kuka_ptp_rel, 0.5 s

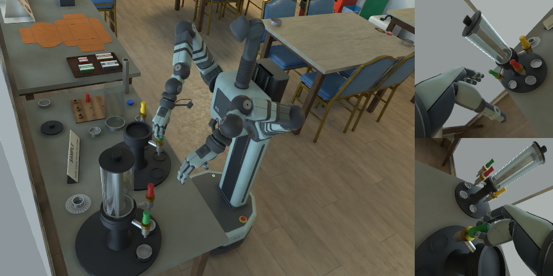R joints 147 8 56 108 31 -11 -22, 460 61 999, 4 1 -100, 76 65 3, 11, tips 13 28 104, 19 49 105, 5 53 105, -8 37 47. L joints 168 41 27 79 64 -34 -58, 502 401 1139, 0 -1 -100, -100 -6 0, 81, tips 13 10 103, 18 -89 104, 3 -89 105, -11 -90 102. Torso joints 624. Base. Camera 918 996 1939, -45 -60 -66, -87 47 16

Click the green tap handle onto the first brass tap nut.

R: PTP_REL {A1 0.58, A2 0.37, A3 0.14, A4 -0.02, A5 0.13, A6 -0.64, A7 -0.06}
R: GRIP(0.0)
L: PTP_REL {A1 0.35, A2 0.13, A3 0.06, A4 0.45, A5 0.15, A6 0.18, A7 0.15}
